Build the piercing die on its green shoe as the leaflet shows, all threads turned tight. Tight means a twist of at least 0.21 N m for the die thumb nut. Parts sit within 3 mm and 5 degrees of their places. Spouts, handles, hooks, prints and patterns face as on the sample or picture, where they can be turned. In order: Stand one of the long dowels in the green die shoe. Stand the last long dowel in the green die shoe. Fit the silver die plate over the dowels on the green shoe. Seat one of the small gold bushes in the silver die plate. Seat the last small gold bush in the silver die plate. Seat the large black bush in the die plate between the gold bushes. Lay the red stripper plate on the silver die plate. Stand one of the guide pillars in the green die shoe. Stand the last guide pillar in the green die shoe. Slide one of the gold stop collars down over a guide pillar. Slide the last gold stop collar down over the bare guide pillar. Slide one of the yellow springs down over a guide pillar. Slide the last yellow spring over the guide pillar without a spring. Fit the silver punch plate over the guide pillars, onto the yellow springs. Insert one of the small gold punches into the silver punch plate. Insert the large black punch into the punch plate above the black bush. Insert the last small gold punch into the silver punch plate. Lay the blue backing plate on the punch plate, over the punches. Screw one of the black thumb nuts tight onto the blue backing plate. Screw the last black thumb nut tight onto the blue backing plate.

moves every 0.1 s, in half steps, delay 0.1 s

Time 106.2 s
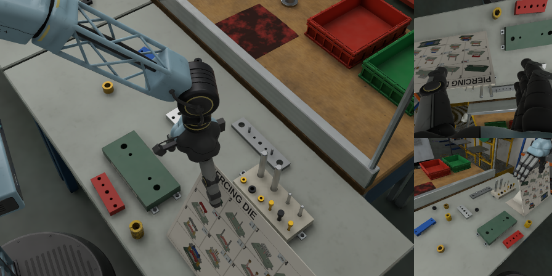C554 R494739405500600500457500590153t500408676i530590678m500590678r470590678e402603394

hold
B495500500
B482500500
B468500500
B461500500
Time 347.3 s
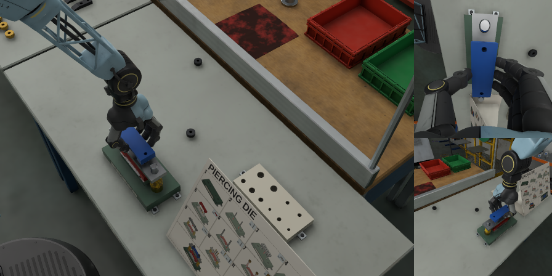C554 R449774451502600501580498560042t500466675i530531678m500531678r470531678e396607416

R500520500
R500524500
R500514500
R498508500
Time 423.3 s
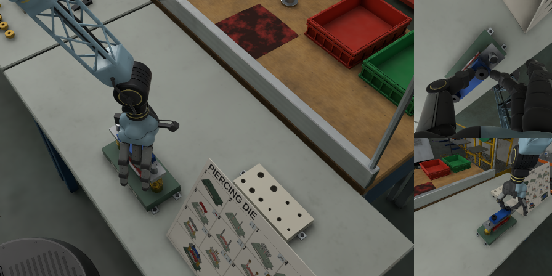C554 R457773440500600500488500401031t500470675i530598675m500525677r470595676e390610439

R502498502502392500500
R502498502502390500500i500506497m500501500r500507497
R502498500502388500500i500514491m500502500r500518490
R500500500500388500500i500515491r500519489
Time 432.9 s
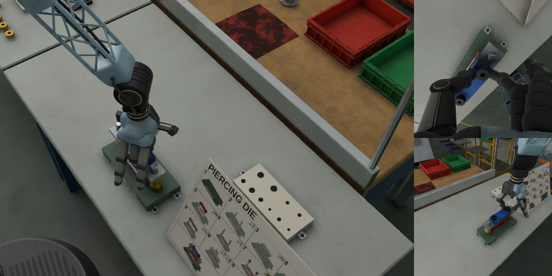C554 R457774440500600500457500410024t500475676i530596676m500522677r470608670e389611442

R496500498498590500500t500501500i500499500m500499500e487510537
R498500498498566500500t500500499i500501500m500501500
R498500498500534500500t500500499i500501500m500501500
R498500498500500500500t500500499m500501500
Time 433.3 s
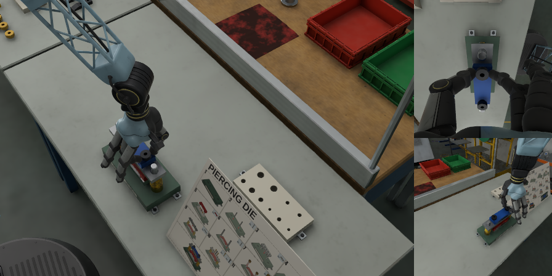C554 R457773440500600500415500447027t500473676i530596676m500523678r470608670e387613449

R498498498500464500500m500502500
R500498498500434500500t500499500m500503500
R500500500500410500500t500499500m500502500
R500500500500396502500
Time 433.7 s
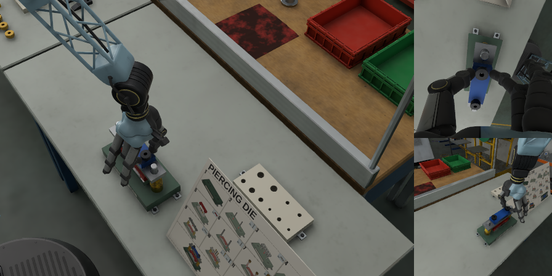C554 R457773440500600500434500425031t500471676i530596676m500525678r470608670e387612447

R500500500500390502500
R502498500502388500500
R502500500502388500500
R502498500502390500500i500503498r500502499
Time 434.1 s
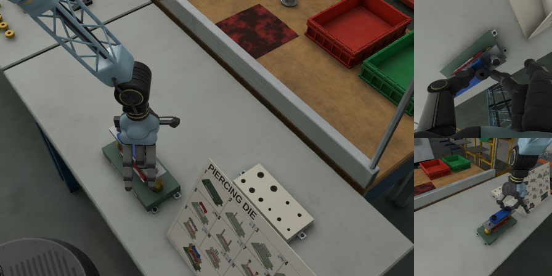C554 R457773440500600500504500400032t500470676i530596676m500525678r470608670e390610438

R502498502502390500500i500516491m500501500r500508494
R502498502502390500500i500517490r500507495
R500500500500390500500i500516490m500501500r500512490
R500500502500390500500i500514490m500501500
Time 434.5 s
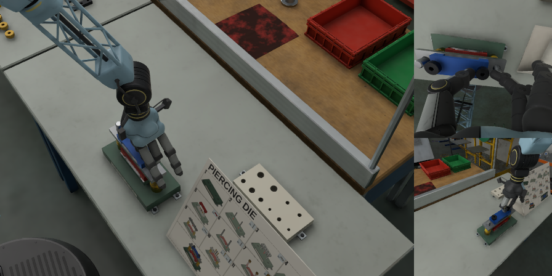C554 R457773440500600500573500431032t500470676i530610668m500526678r470612667e393609429

R500500502500390500500i500511492r500509493
R500500502502390500500i500508494r500508493
R500500500500390500500r500508493
R500498500500390500500i500502498r500505496
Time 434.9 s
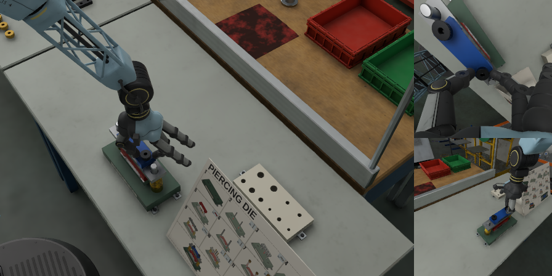C554 R457773440500600500600500501033t500470676i530624658m500527678r470619662e396608421

R500498500500392500500t500502500m500499500r500506495
R500500500500402500500t500505500m500496500
R500502500500420500500t500505500
R500502502500452500500t500501500m500499500
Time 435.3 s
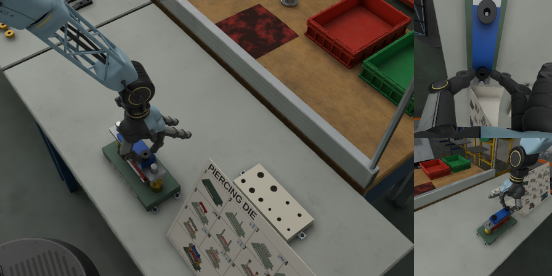C554 R457773440500600500574500567029t500473676i530622659m500525678r470624658e399608413

R500502500500480500500t500503499i500501499m500497499r500500499
Rt500507497i500498501m500491497r500497503
Rt500512495i500494505m500484494r500493506
Rt500509497i500493506m500488496r500492506
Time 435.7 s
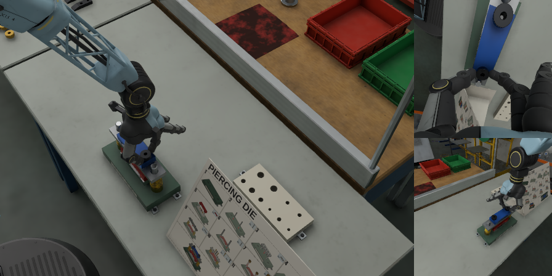C554 R457774440500600500563500577026t500474676i530619662m500522677r470620661e400609411

R500500500500514502500t500513495i500495503m500482493r500492506
R502500500500540502500t500519493i500496503m500473488r500494504
R502500500500570500500t500522491i500495503m500468485r500492505
R500498500500596500500t500525489i500493504m500465482r500492505
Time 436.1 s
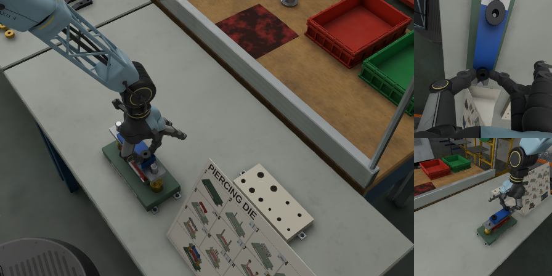C554 R457774440499600500576501565023t500475675i530612668m500521676r470611667e400609412

R500498500500610500500t500528488i500495503m500462480r500492505
R500498500500612500500i500494503r500493504
R500498500500606500500t500529487i500494503m500460479
R500498498500590500500i500494503r500496502
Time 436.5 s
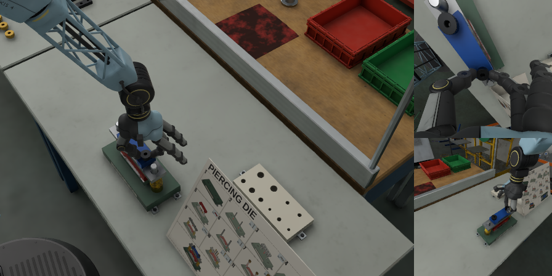C554 R457774440500600500600500497022t500475675i530604672m500521676r470602673e397609419

R500498498500572500500t500525489i500494503m500464482r500496502
R500498498498556500500t500521492i500494503m500470487r500496502
R500500498498548500500t500524490m500466483
R500500498500544500500t500523491i500496501m500467485r500497501
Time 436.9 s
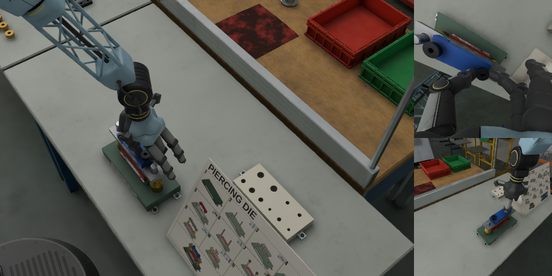C554 R457774440500600500587500451023t500475675i530597676m500521677r470598675e395609425

R500500498500544500500t500524490m500466483
R500500498500544500500t500527488i500499500m500462480
R500500500500540500500t500528488m500460479r500499500
R500500498500530500500i500501500
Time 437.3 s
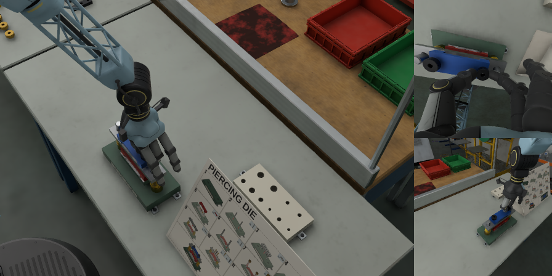C554 R457774440500600500569500427022t500476675i530594676m500521676r470595676e394609429

R500500500500494500500
hold
hold
hold
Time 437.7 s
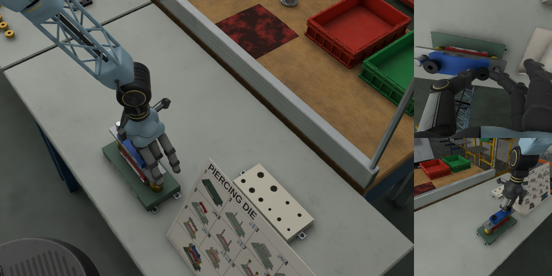C554 R457774440500600500569500427022t500476675i530595676m500521676r470594676e394609429

hold
R500500498500512500500t500525490i500498501m500464482r500498501
R500500498500520502500t500520492i500493503m500471487r500493503
R500500498500516502500t500515495m500479492
Rt500517494i500498501m500476490r500498501
